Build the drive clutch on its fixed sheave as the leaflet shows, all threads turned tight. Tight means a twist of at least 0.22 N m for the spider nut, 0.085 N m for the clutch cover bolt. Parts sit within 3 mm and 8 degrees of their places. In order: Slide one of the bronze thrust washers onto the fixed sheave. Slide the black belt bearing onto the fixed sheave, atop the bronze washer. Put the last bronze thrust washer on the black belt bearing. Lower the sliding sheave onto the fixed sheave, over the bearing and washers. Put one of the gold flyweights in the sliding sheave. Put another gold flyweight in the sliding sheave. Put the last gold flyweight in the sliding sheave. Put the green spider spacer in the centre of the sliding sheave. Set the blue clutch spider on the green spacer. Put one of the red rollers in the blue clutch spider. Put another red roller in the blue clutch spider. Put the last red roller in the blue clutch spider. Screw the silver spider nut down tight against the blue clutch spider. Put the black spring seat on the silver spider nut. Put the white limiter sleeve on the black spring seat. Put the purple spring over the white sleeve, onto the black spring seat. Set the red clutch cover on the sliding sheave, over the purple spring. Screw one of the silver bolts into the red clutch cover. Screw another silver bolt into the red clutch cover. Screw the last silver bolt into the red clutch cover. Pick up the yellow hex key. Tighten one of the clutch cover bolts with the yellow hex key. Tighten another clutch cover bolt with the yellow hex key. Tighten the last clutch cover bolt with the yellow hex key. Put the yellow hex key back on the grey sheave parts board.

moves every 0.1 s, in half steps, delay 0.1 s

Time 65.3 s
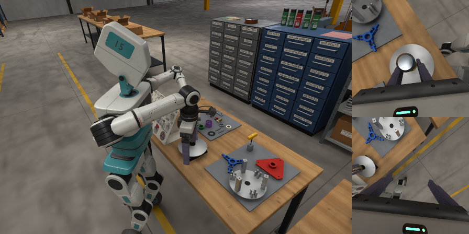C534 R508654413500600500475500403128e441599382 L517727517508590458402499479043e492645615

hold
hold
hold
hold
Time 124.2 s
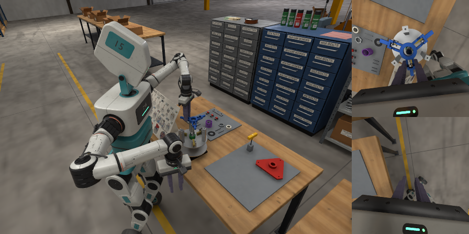C534 R492693396500600500404500473030e423625364 L508688524501600500455500411027e501617598

L498510498500498502500
hold
L500500500
hold
hold
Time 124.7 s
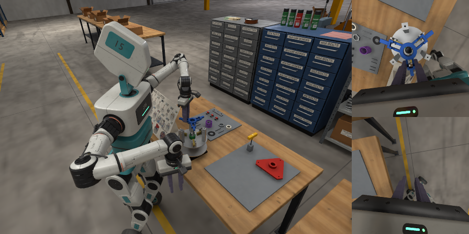C534 R492693396500600500404500473030e423625364 L507690524500600500456500410027e501618599

hold
L500510500500502498500
L500522500
L500532500
L500538500
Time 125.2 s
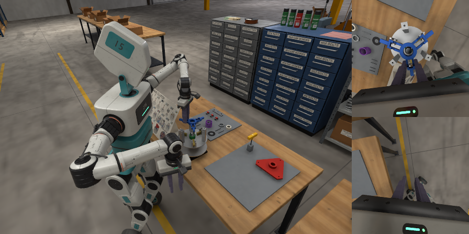C534 R492693396500600500404500473030e423625364 L507693524500600500455500411027e501619599

L498544500
L498548500
L500546500
L502538500e505510495
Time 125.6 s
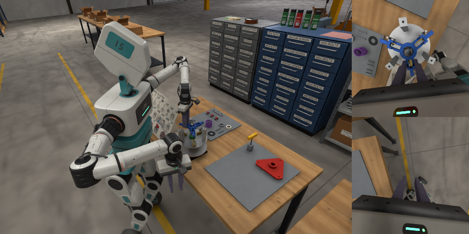C534 R492693396500600500404500473030e423625364 L507704524500600500455500411027e504624598

L500528500
L500520498
L500518500
L500518500
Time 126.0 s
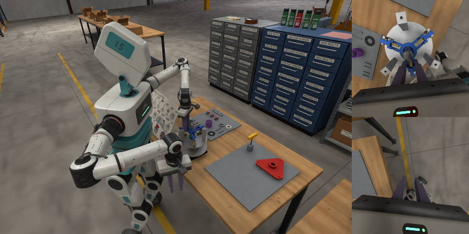C534 R492693396500600500404500473030e423625364 L507710524500600500455500411027e505625597

L500520500
L500520500
L500516500
L500512500500500500510
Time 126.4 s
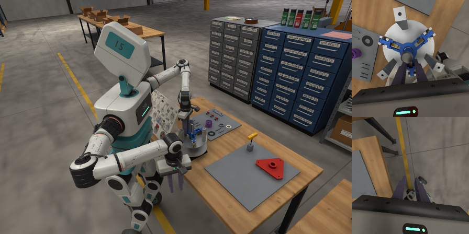C534 R492693396500600500404500473030e423625364 L507714524500600500455500411027e506627597

L500508500500500500508
hold
hold
hold
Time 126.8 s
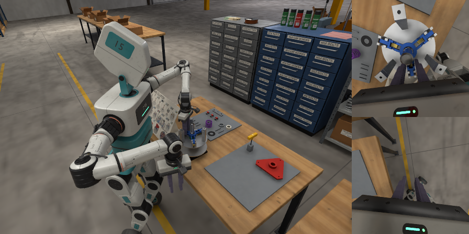C534 R492693396500600500404500473030e423625364 L507716524500600500455500411035e506628596

hold
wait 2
L500482500
L500460500
L500434500
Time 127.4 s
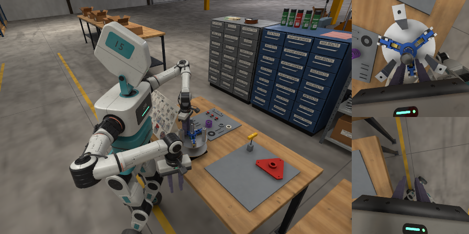C534 R492693396500600500404500473030e423625364 L507715524500600500455500411035e506628597

L502412502e479460513
L512396513500502500500e472460517
L524398529500506500503e465472530
L543434559500512502500
